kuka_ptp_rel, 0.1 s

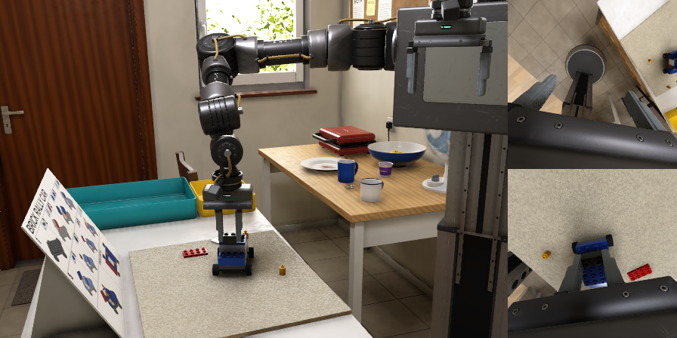R joints 90 64 -120 108 -61 -9 -81, 413 -455 116, 0 0 -100, 53 -85 0, 30. L joints 139 0 -96 120 -56 38 -140, 316 -15 465, 0 0 -100, 0 -100 0, 110. Torso joints 899. Base. Camera 1257 219 560, -79 -56 -25, -57 82 -3

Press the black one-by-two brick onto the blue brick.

R: PTP_REL {A1 -0.05, A2 0.05, A3 -0.01, A4 0.02, A5 0.05, A6 -0.05, A7 -0.04}
R: GRIP(0.0)
